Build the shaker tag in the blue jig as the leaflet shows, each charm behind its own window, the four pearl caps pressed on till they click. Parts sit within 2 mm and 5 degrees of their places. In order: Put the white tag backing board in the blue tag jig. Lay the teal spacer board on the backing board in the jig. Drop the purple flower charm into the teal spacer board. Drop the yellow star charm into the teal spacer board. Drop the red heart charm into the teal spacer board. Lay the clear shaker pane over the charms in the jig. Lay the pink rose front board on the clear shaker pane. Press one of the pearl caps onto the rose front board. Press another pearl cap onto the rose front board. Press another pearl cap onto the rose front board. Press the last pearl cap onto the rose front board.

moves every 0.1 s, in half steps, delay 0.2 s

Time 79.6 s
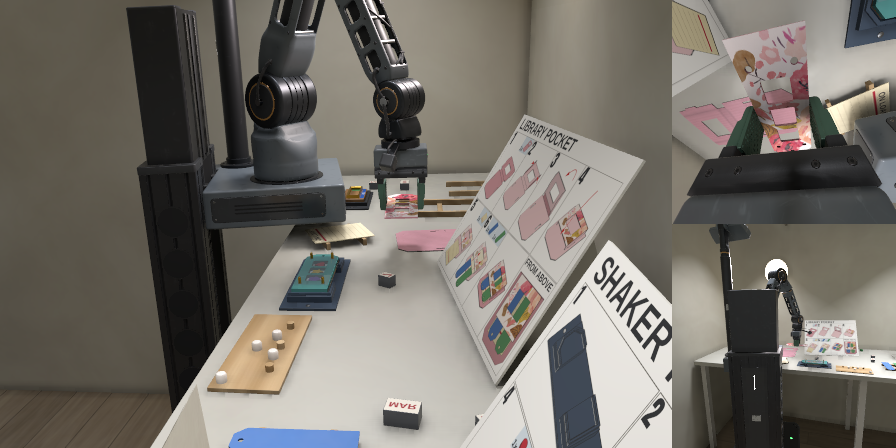C516 R526575529500600501401500513057e492454559

R417522425
R415524432
R412526437
R414526441
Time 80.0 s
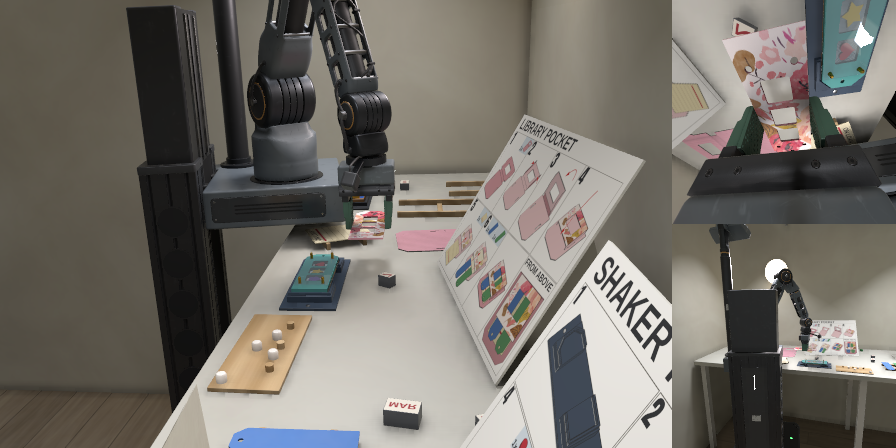C516 R508579511500600501401500513057e488456549

R424526451
R439524462
R458522477
R473518486
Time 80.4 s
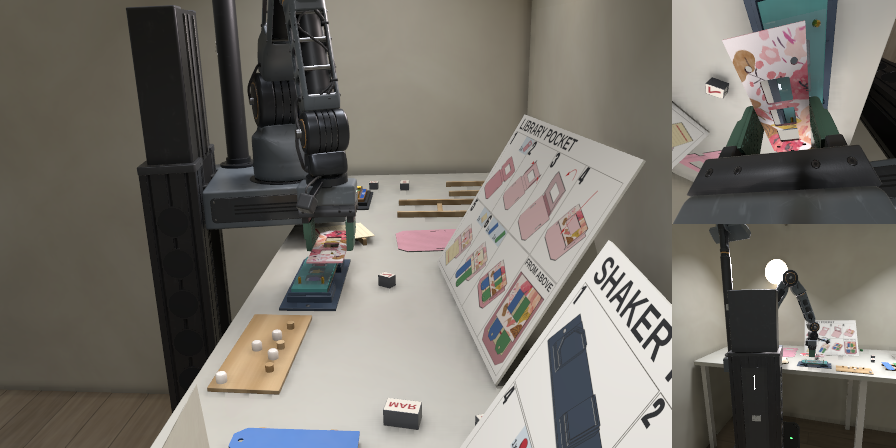C516 R493584501501600501401500513057e481460540

R488514493499500502500
R495512497
R500510500
R500508500
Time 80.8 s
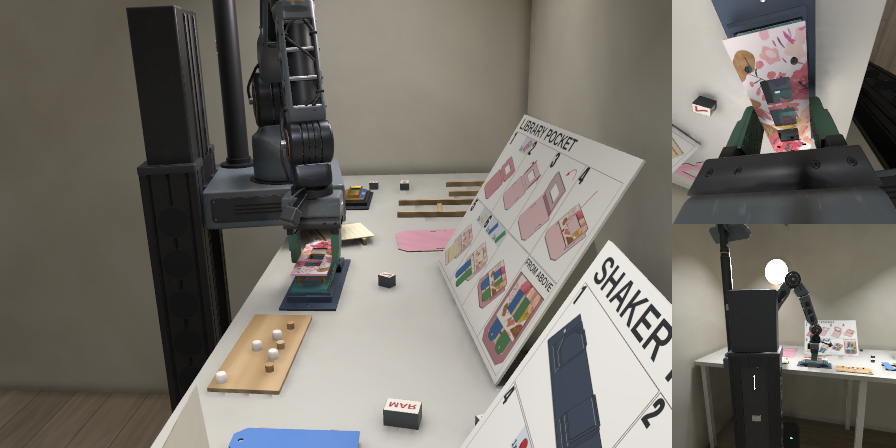C516 R486588498500600500401500513057e479462535

hold
R500502500
hold
hold
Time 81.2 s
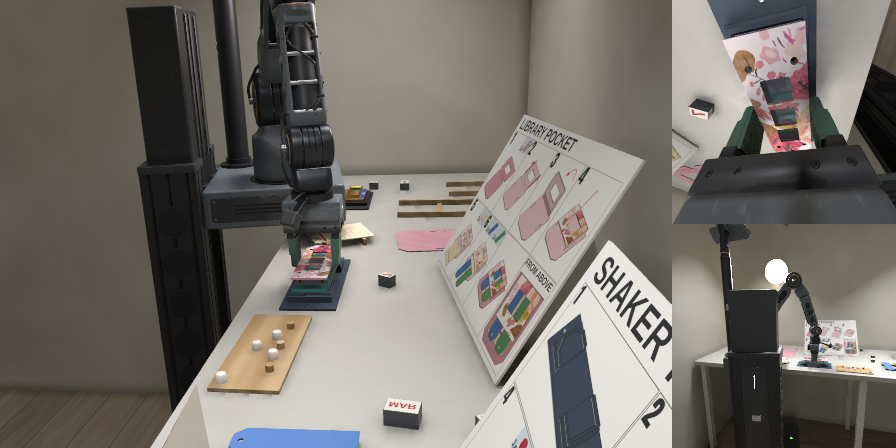C516 R486589498500600500401500513057e479463533

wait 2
R500502500
R500504500
R500506500
R500508500
R500510500
R500510500
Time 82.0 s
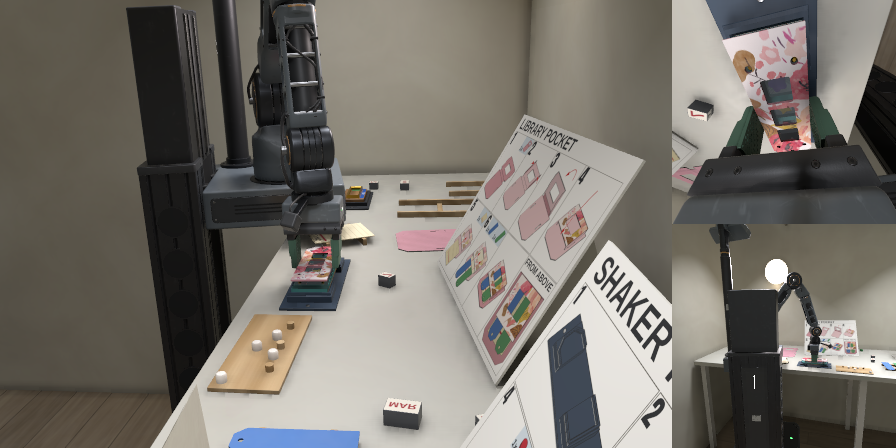C516 R486590498500600500401500513057e480464533

R500508500
R500506500
R500504500
hold
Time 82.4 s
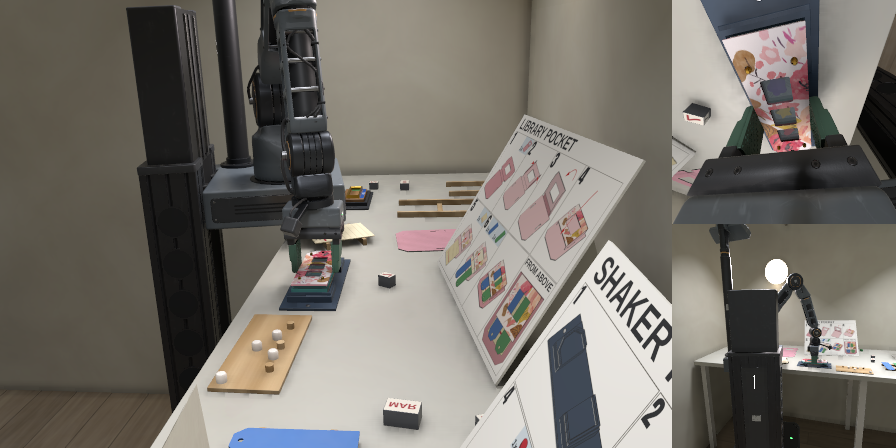C516 R486592498500600500401500513057e480465531

hold
R500500500500500500513
hold
hold
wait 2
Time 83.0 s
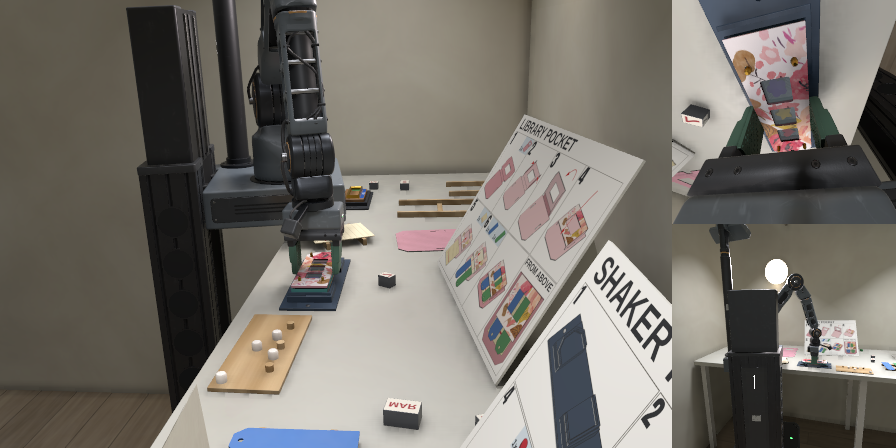C516 R486593498500600500401500513057e480465531

hold
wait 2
R500486500
R499472497498500499500
R498460487
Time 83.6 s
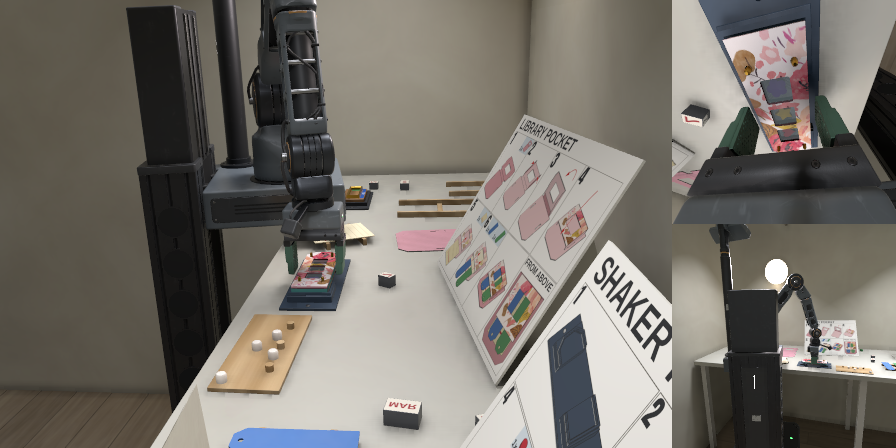C516 R486593498500600500401500513070e480465531

R495454469500500500460
R488456439500502500460
R481466416500502500460
R477484404
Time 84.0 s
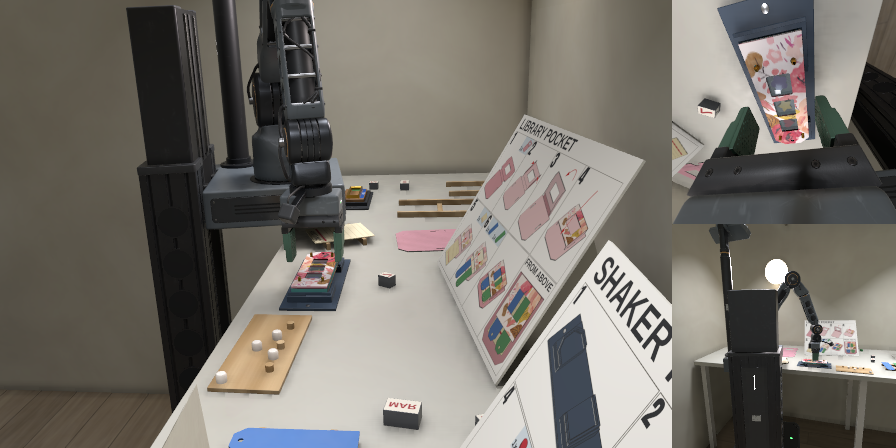C516 R486585495500600500401500513070e478461536

R476500401
R473518402500502500463
R474530404
R475538407
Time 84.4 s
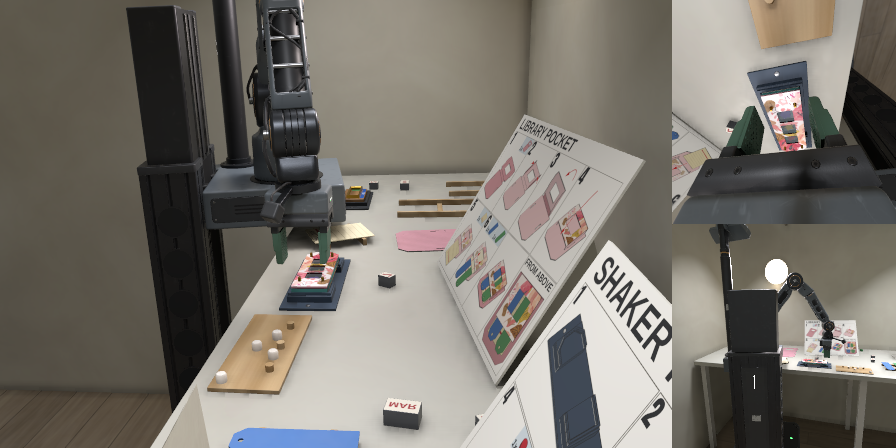C516 R481581476500600500401500514052e476466529

R476540413
R479536426497502501500
R484530441
R491522457
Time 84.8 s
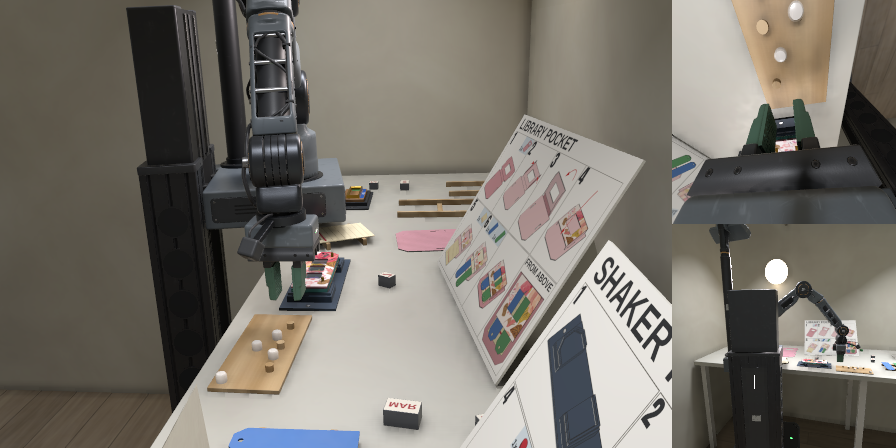C516 R476588457500600501401500515024e473479516

R494514471
R497508486
hold
hold
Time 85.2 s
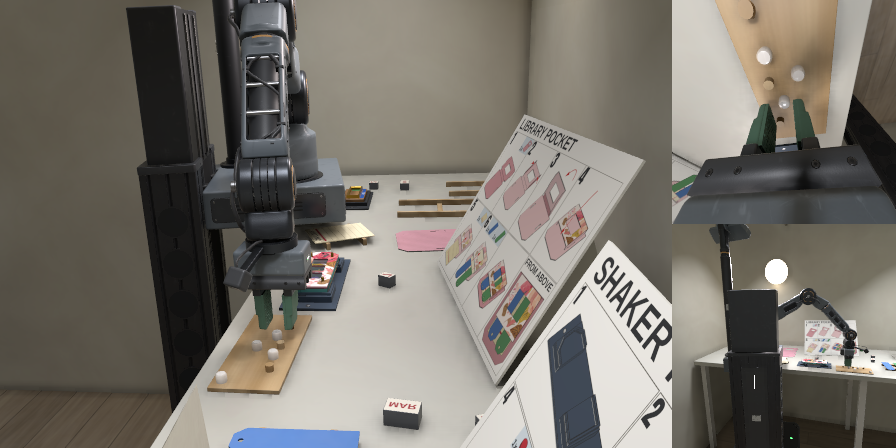C516 R474592447500600500401500516024e472487510

hold
R500502500
R500506500
R500510500
R500512500
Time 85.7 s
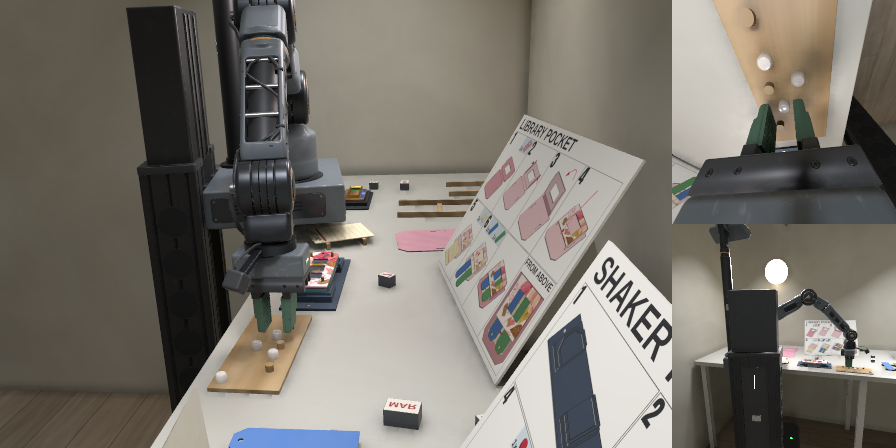C516 R473593446500600499401500516024e472488510

R500510500
R500508500
R500506500
R499506502
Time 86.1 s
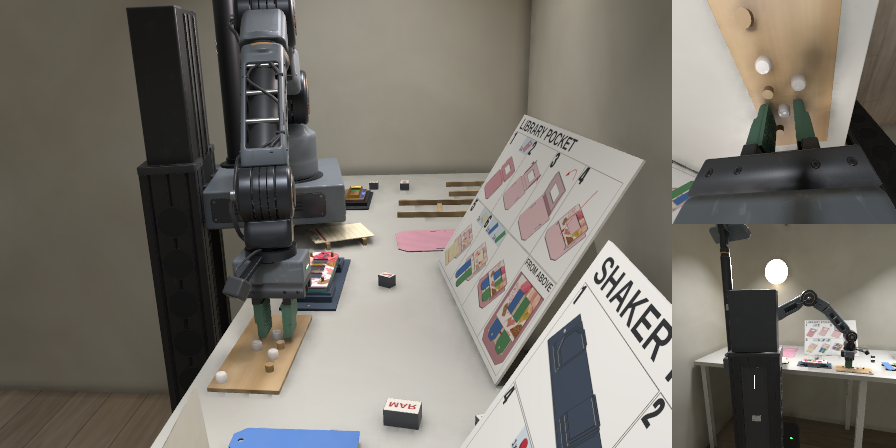C516 R473595446500600499401500516024e472489509

hold
hold
R500498500500500500476
hold
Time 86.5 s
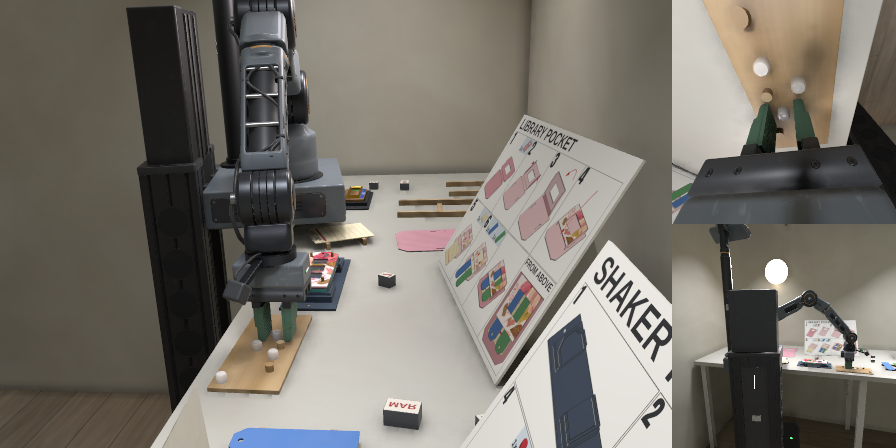C516 R473597446500600499401500516024e472490509

hold
hold
hold
hold
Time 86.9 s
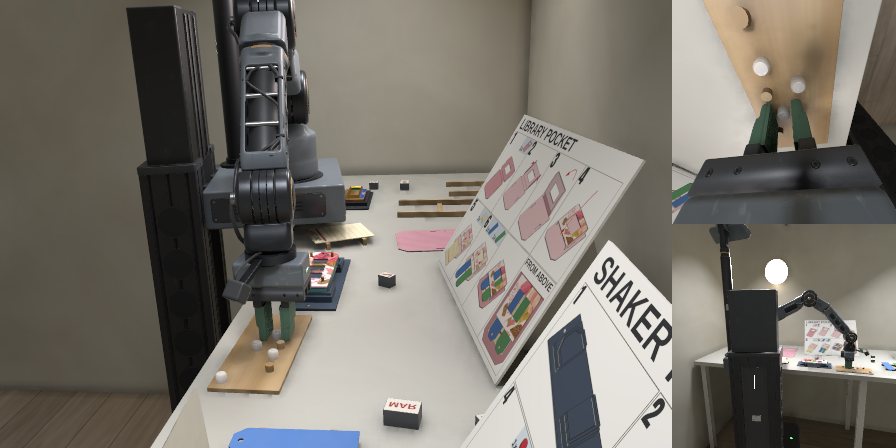C516 R473596446500600499401500516015e472490509

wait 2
R500488500
R501476503
R504464517502492501500
R507458535502482501500
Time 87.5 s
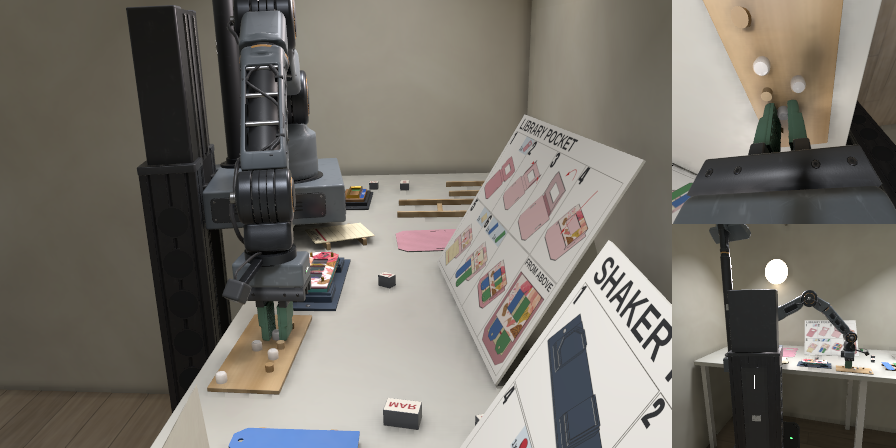C516 R473596446500600499401500516013e472489509

R511454558500474500500
R513452574501468498500
R515458582501466498500
R513468586502466501500
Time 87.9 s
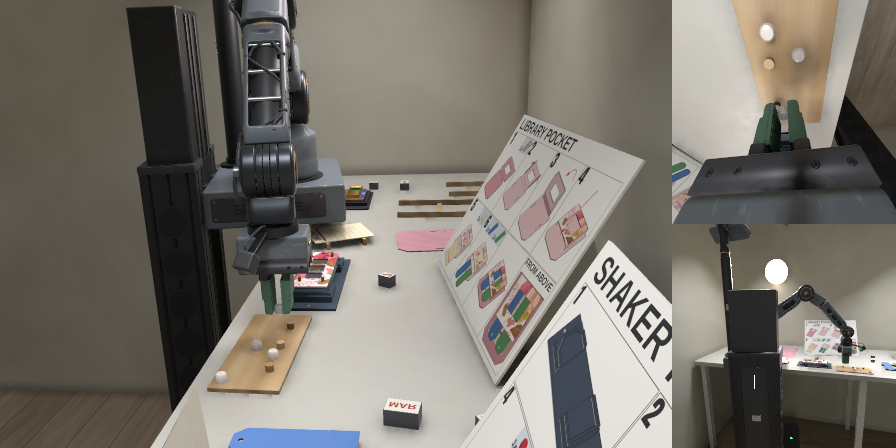C516 R474587453500600500400500505013e473480515

R513488590502466501500
R513506590500468500500
R512518576500472500500
R508520559502478501500
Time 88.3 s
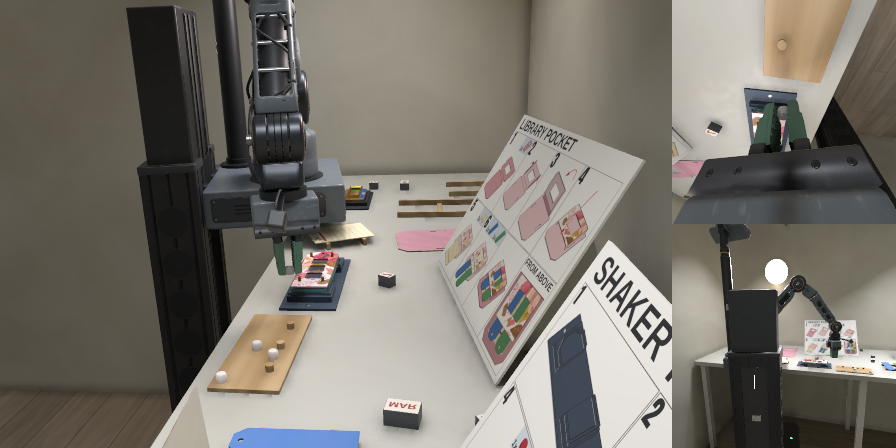C516 R477581471500600500402500480013e474468527

R505522538502484501500
R504520521500490500500
R502514508500494500500
R501508503
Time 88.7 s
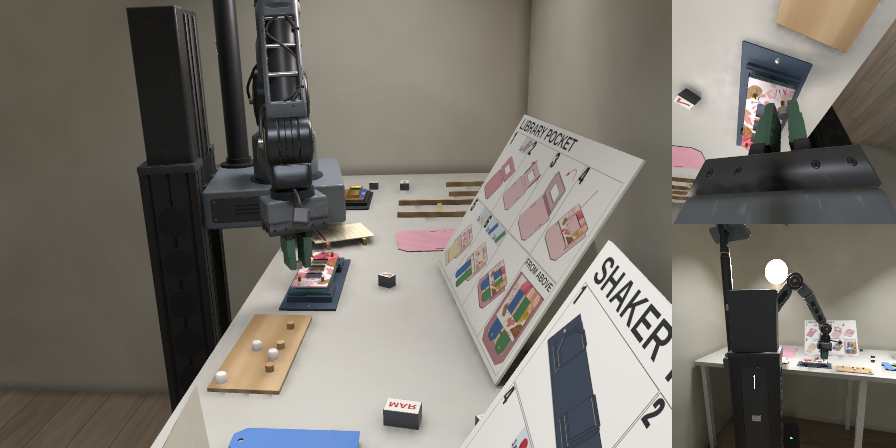C516 R479585484500600500407500464013e475465530

R500506500
R498506499
hold
R500502500
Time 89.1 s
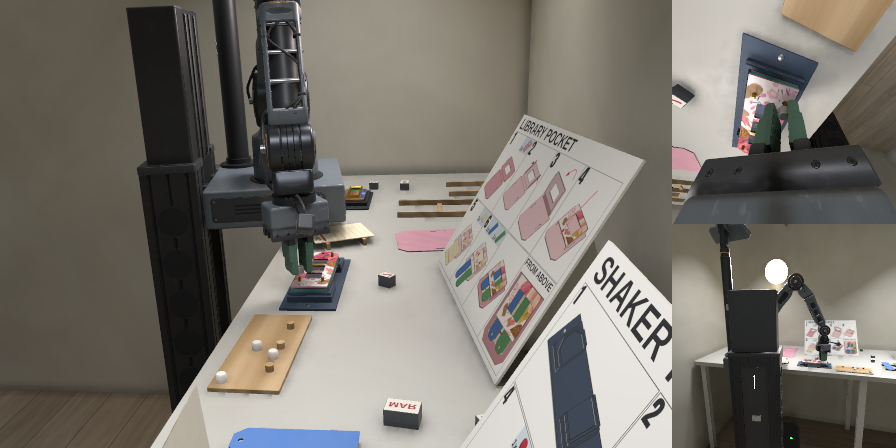C516 R479587485500600500408500462013e475466529

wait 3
R500502500
R500504500
R500506500
R500510500
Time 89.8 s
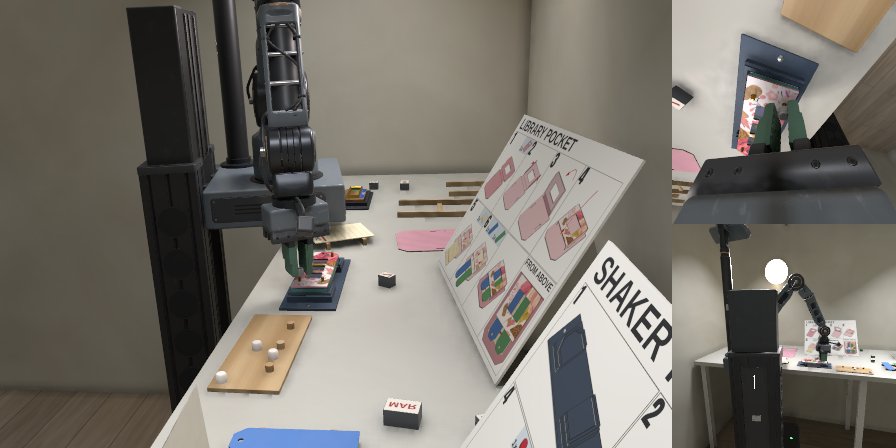C516 R479588485500600500408500462013e475466529

R500512500
R500512500
R500510500
R500514500
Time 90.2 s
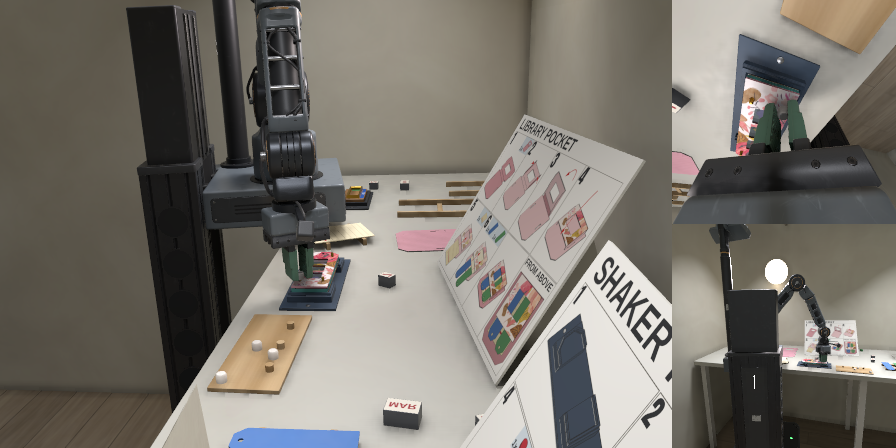C516 R479590485500600500408500462013e475467527

R500518500
R500500500
hold
hold
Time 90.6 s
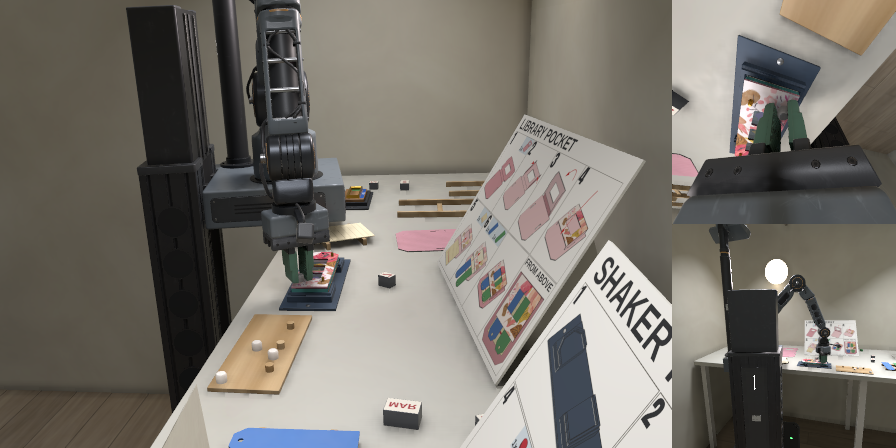C516 R479591485500600500408500462013e475468527

hold
hold
hold
R500500500500500500510
R500500500500500500508
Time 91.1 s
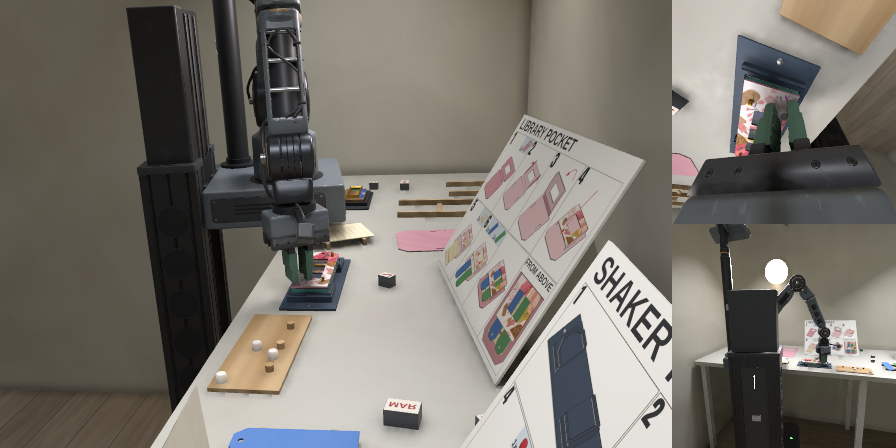C516 R479591485500600500408500462013e475468527

hold
hold
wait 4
R500488500
R499474497
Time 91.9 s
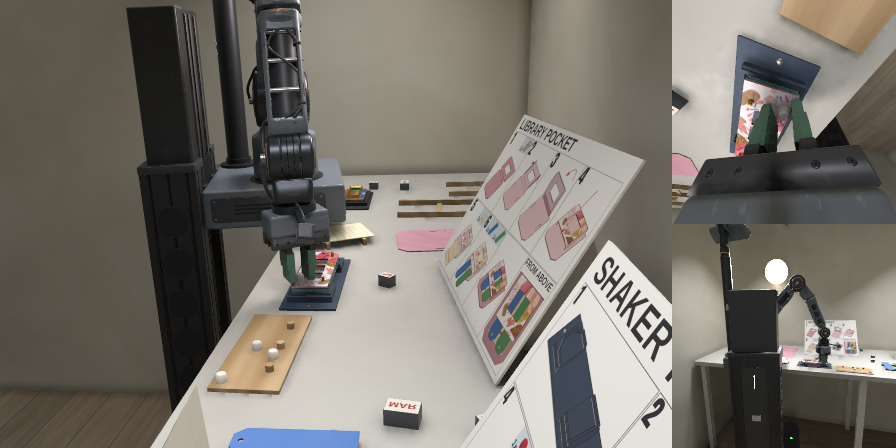C516 R479591485500600500408500462021e475468527

R496460479
R491458457501502498503
R483462428
R477472408
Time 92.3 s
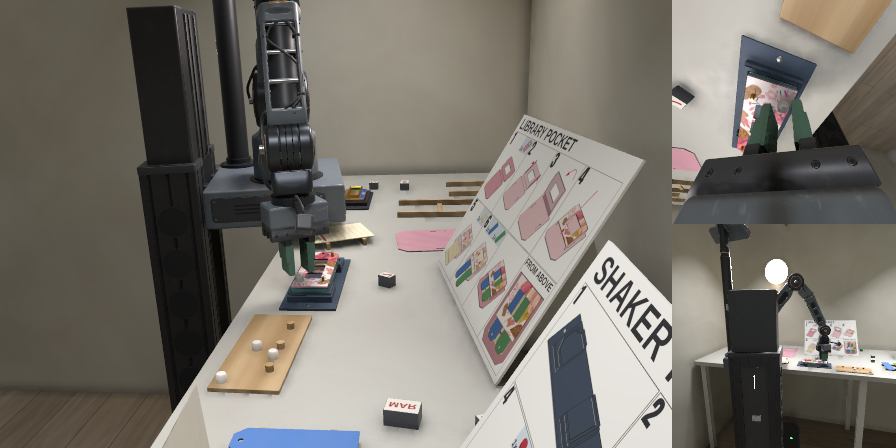C516 R479586483500600500408500462021e475465530

R471484398
R469496397
R468508396
R468516396499502502500
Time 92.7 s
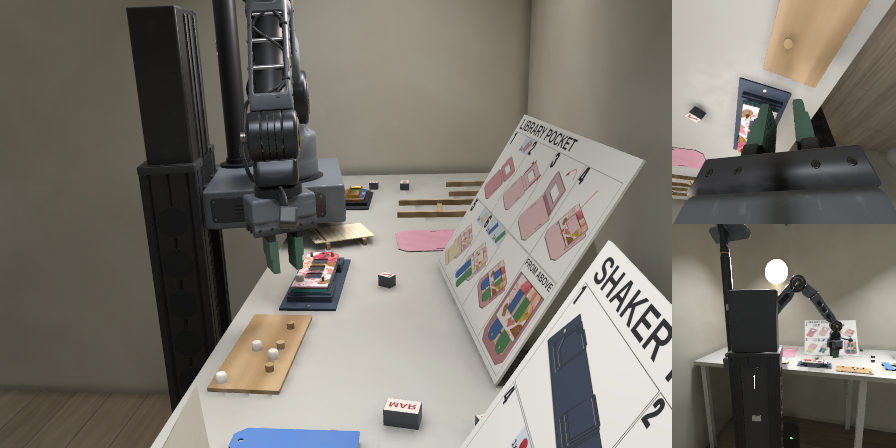C516 R475580469501600500407501463024e472469525

R466524399
R465530401
R465536404
R468540407498500499500
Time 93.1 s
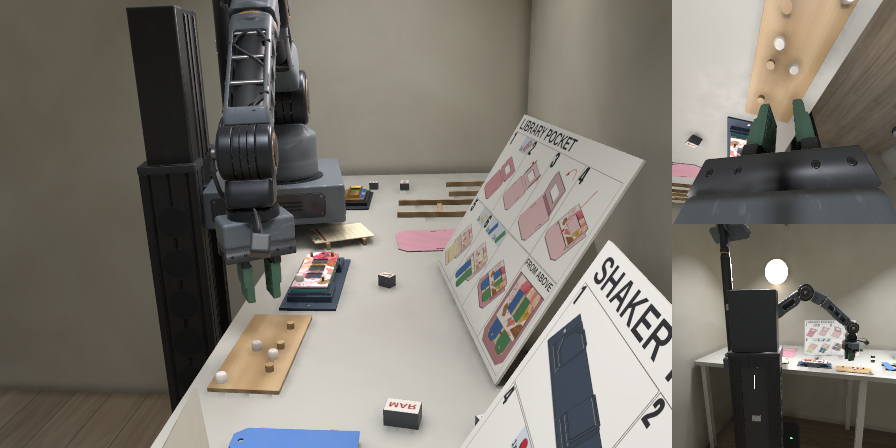C516 R468582444500600501407500464024e469483513

R471538421
R475532438
R485524456497502501500
R492516471
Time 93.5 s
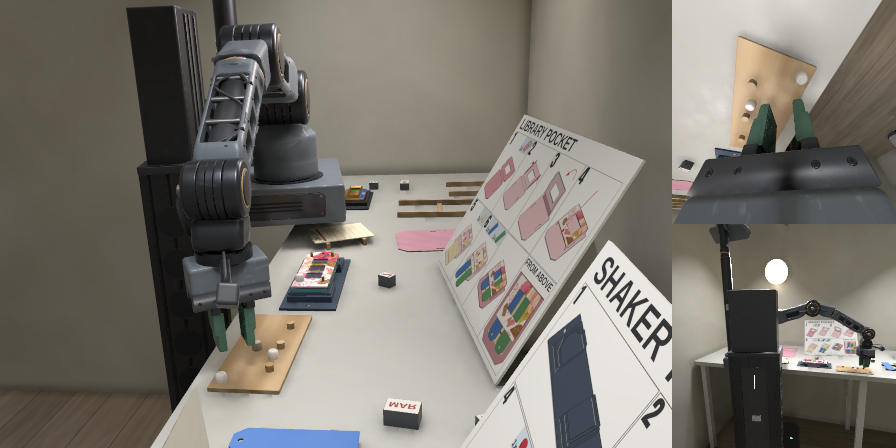C516 R461588427500600501407501464024e466506503

R495508485
hold
R500502500
hold
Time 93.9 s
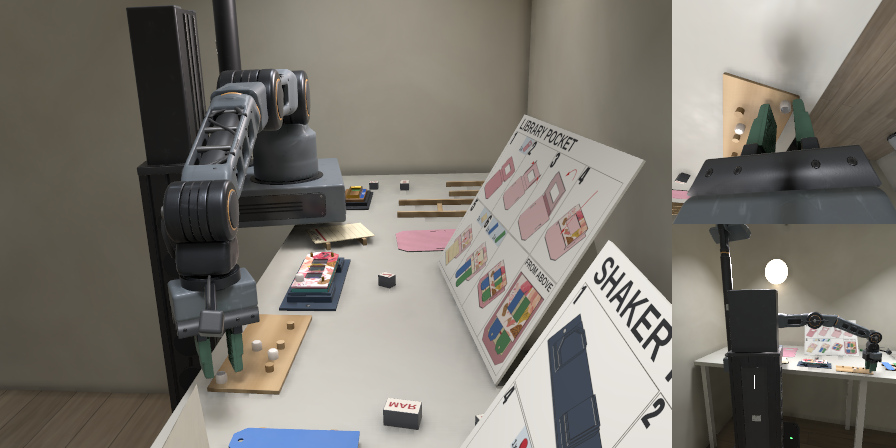C516 R458593419500600500406500465024e465521500

hold
R500502500
R498506499500502500500
R498510499
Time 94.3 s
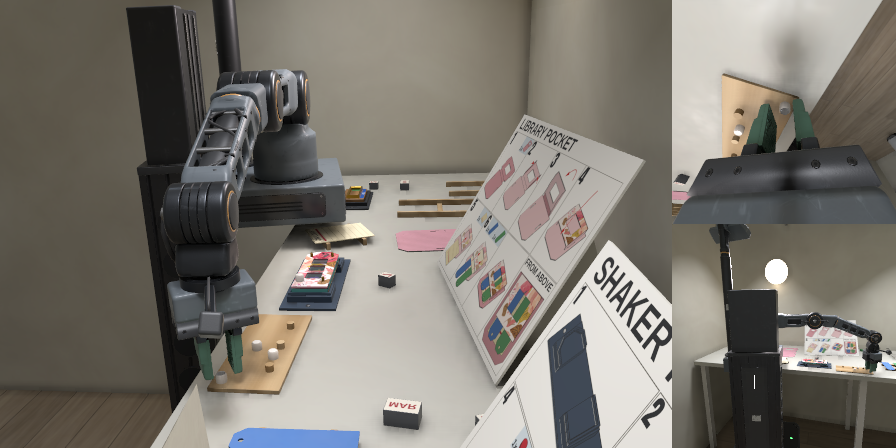C516 R458593419500600500406500465024e465521500

R500512500
R500512500
R500510500
R500506500
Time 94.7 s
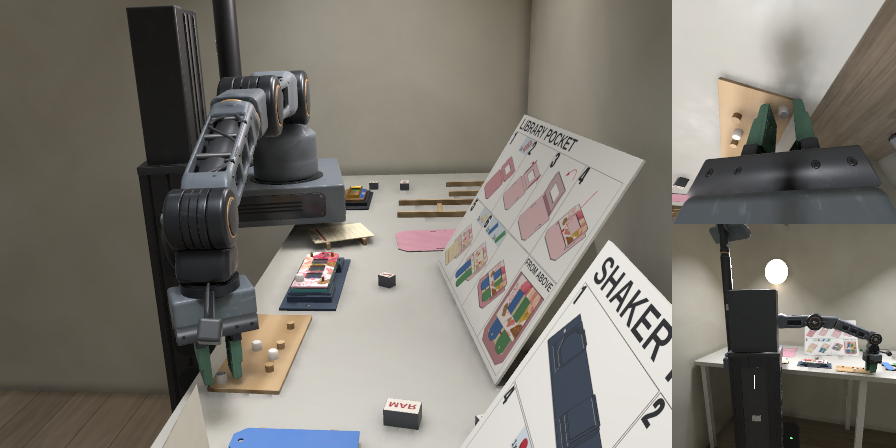C516 R458595419500600500406500466024e464523500

R500504500
hold
R500500500500500500476
hold
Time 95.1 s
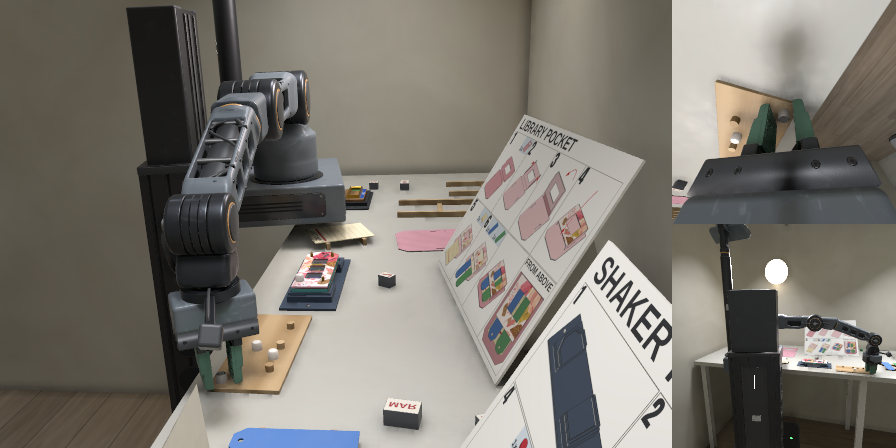C516 R458597419500600500406500466024e464524500

hold
hold
hold
hold
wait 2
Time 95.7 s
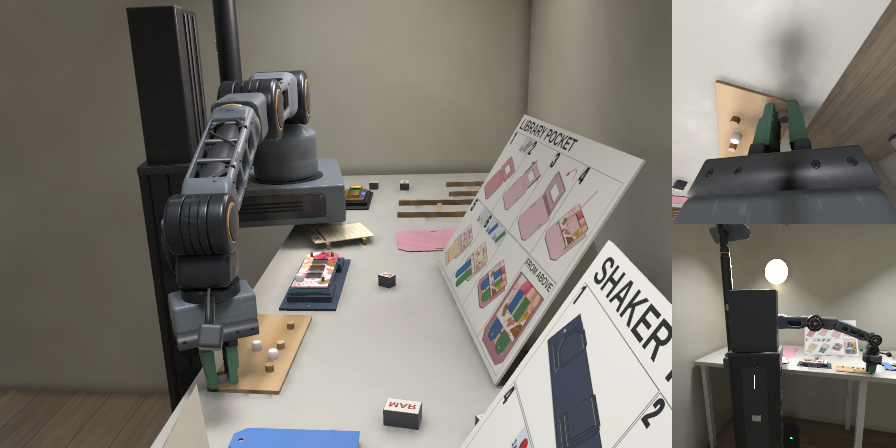C516 R458596419500600500406500466013e464524500

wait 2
R500486500
R502472504500498500500
R509458520500490500500
R518452539500480500500
R531446564500472500500
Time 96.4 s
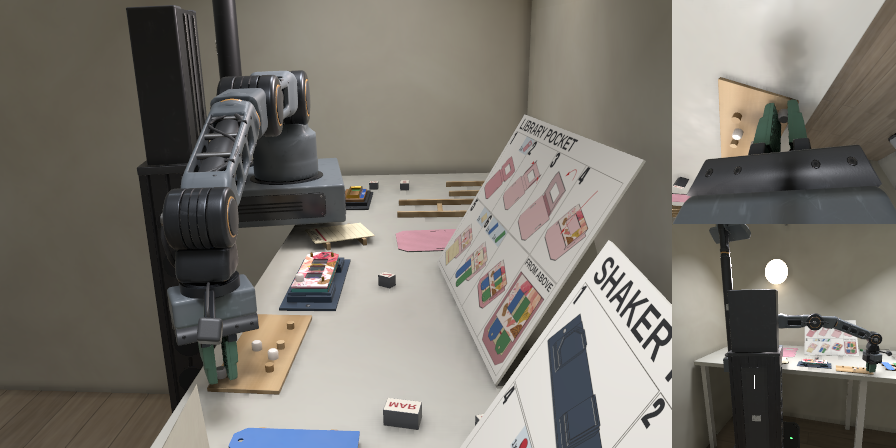C516 R458594419500600500406500465013e465521500

R540448583500468500500
R546458596502466501500
R547468599502464501500
R550480601503464499500
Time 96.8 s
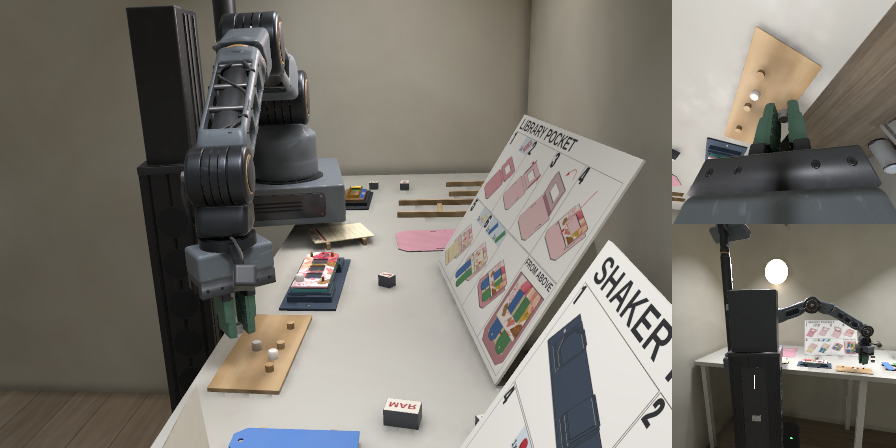C516 R464584431500600499414500449013e467495506

R550490601503464499500
R551500604502466501500
R550508601500466500500
R549516600500466500500
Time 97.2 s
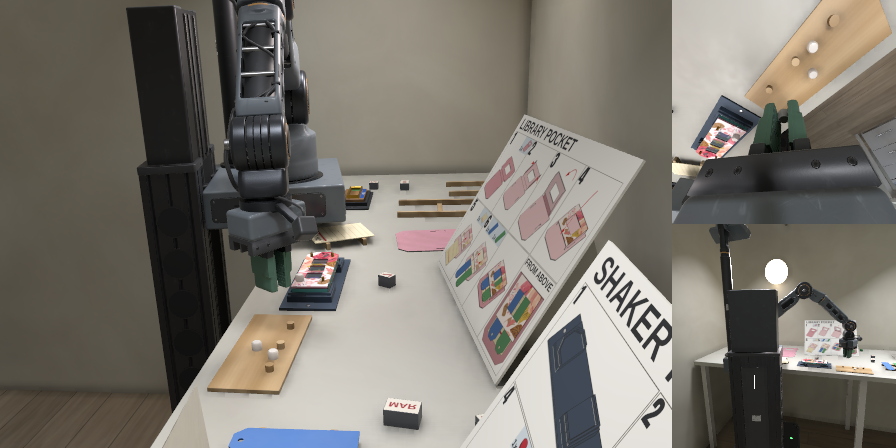C516 R474579452500600500430500428013e472477518

R546522596503468499500
R539524582503472499500
R530522565502478501500
R521520543500484500500
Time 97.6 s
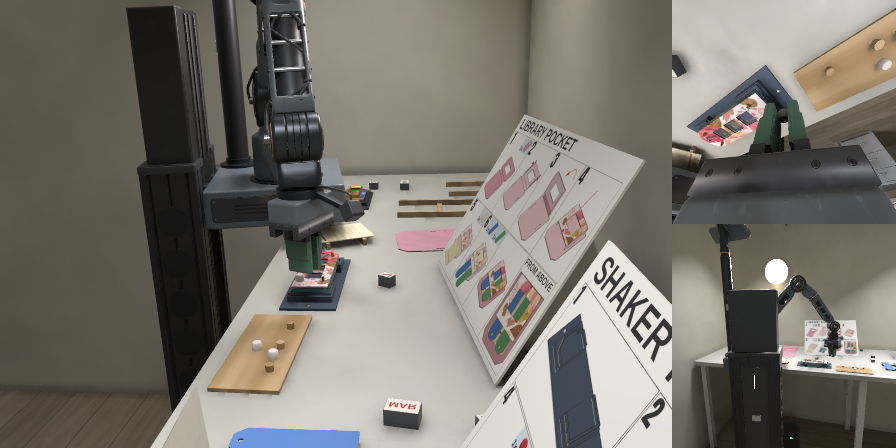C516 R483581470500600499447499415013e477468527

R512520526500490500500
R505516510
R501510503
R500506500
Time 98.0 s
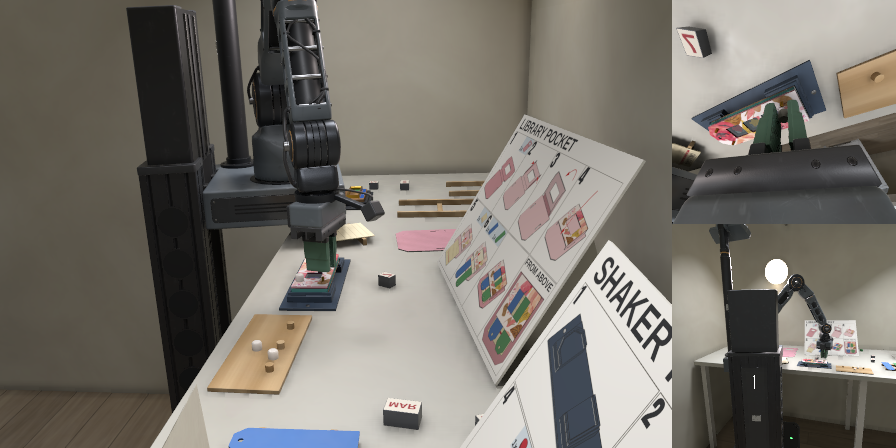C516 R489586483500600500461500408013e480466529

R500504500
R500504500
hold
hold
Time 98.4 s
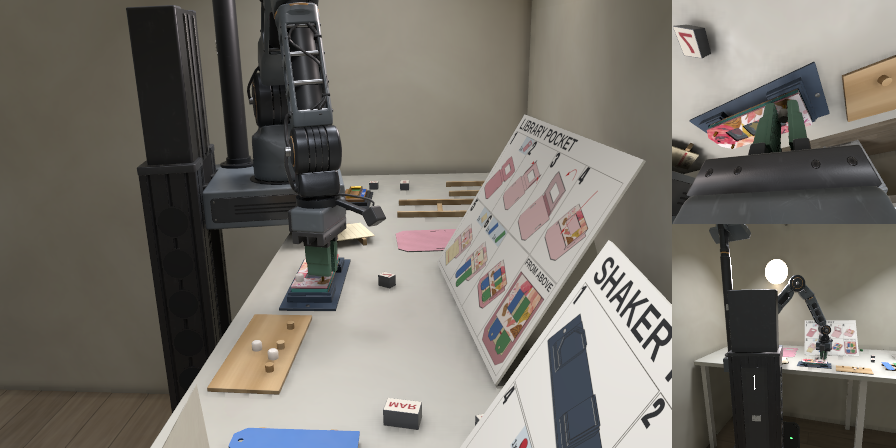C516 R489588483500600500461500408013e480467528

hold
R500502500
hold
R500506500
R500508500
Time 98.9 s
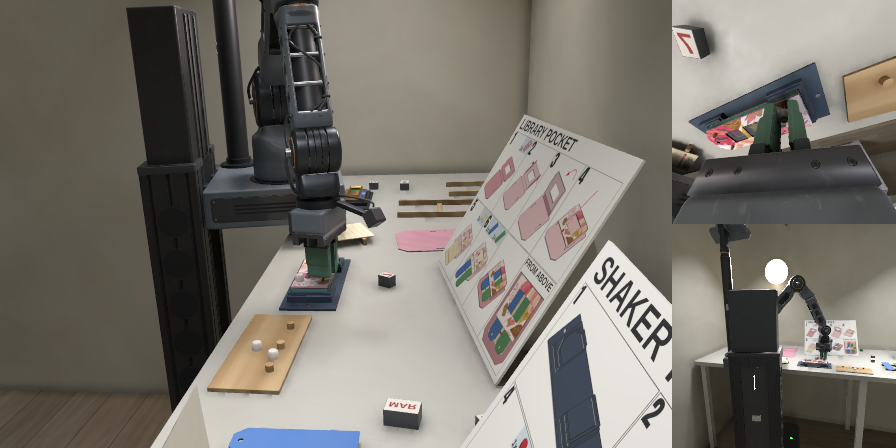C516 R489588483500600500461500408013e480468528

R500512500
R500512500
R500512500
R500512500
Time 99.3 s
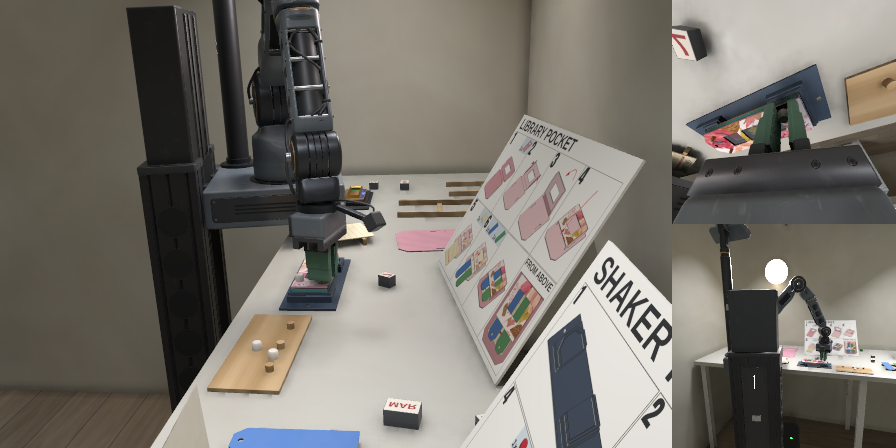C516 R489590483500600500461500408013e481469527

R499516502
R500500500
hold
hold
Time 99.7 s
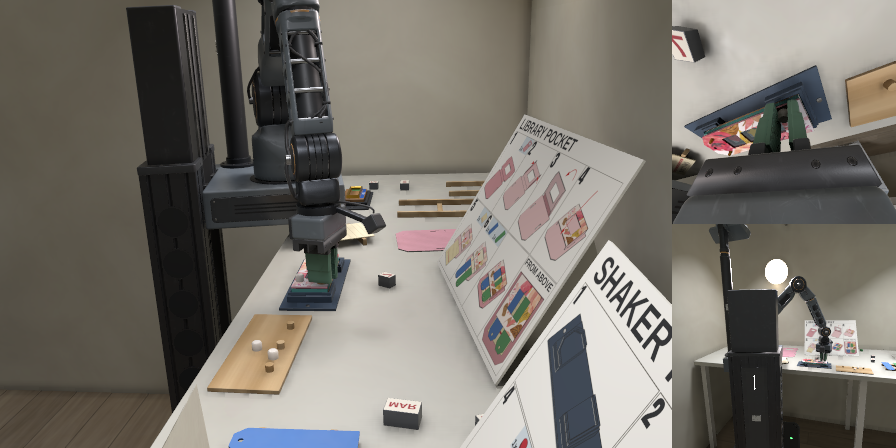C516 R489591483500600500461500408013e481469526

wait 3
R500500500500500500510
R500500500500500500508
hold
hold
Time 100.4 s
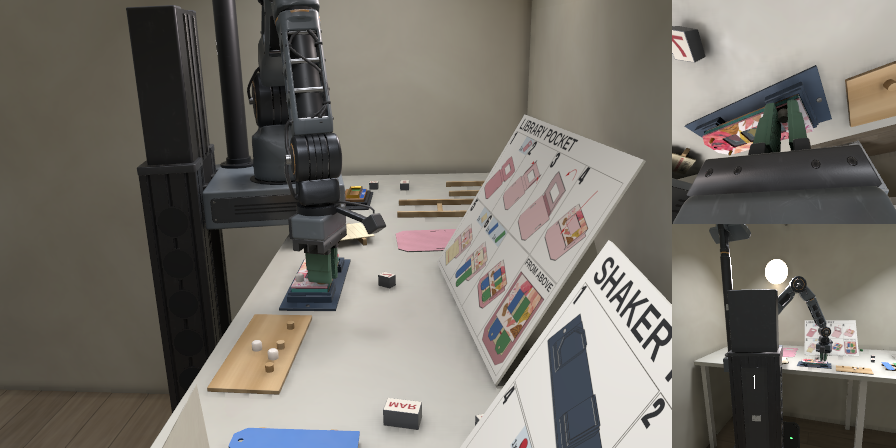C516 R489591483500600500461500408013e481469526

hold
hold
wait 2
R500486500
R498472496500500500503
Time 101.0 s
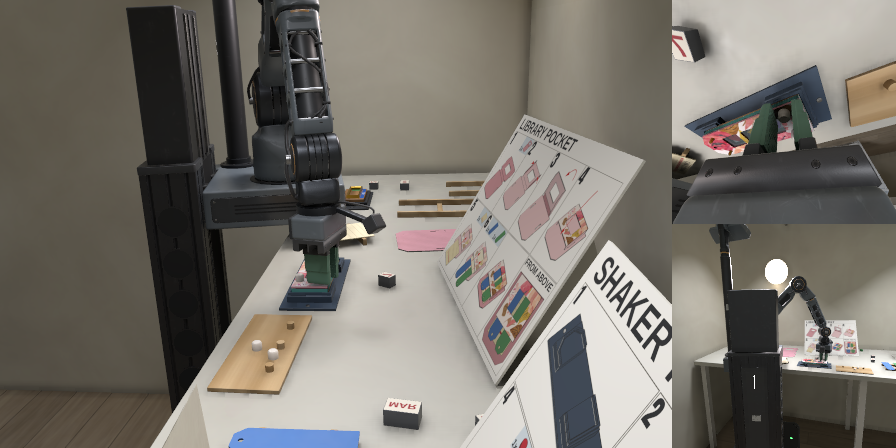C516 R489591483500600500461500408021e481469526

R490458482500498500500
R480454460
R468464429500498500500
R458484408500496500500
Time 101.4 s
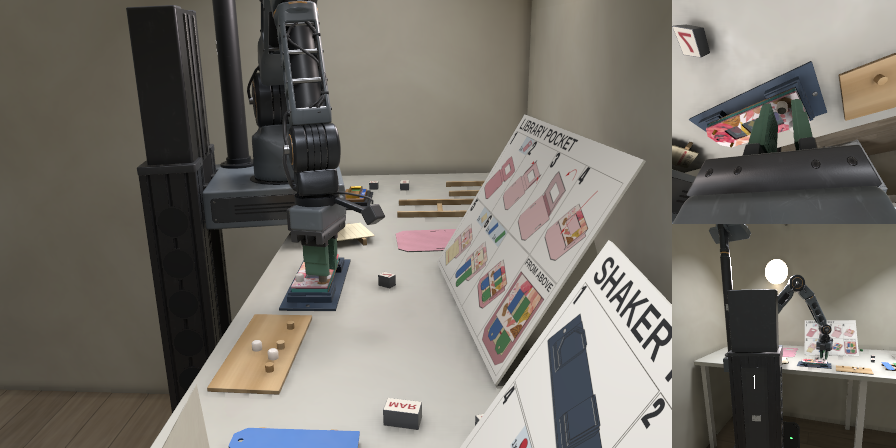C516 R488586482500600500462500408022e480467529

R452508398
R451526400500496500500
R451538404
R452544410500498500500
